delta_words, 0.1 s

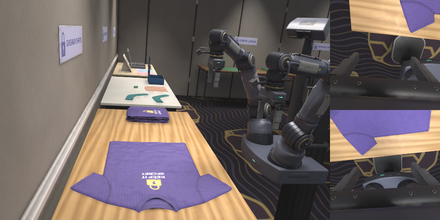R 258 233 1351, 0 100 1, -9 -1 100, 110. L 413 300 982, 0 100 0, -13 0 99, 110. Base. Camera 718, 2 28 96, 100 -8 0

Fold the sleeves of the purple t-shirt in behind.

R left 8 down 5 away 27 cw 5 tipleft 1 L left 14 down 9 away 4 ccw 6 B500500500
